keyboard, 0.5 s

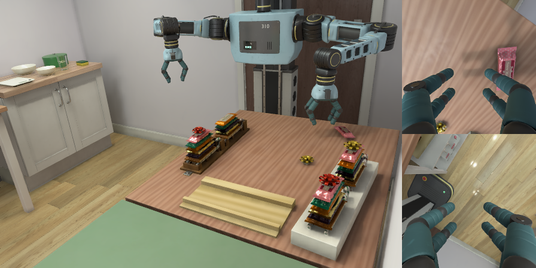R -144 374 1452, 1 100 0, -99 1 -11, 44, tips 19 -30 131, 19 31 132, -19 29 131, -19 -29 131. L 399 483 1120, -1 100 0, 100 1 -8, 48, tips 18 32 131, 19 -32 131, -19 -32 131, -19 32 131. Base. Camera 544, -3 41 91, 100 8 0

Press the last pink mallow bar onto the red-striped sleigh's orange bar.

R> x1 L> d55 f19 s4 q4
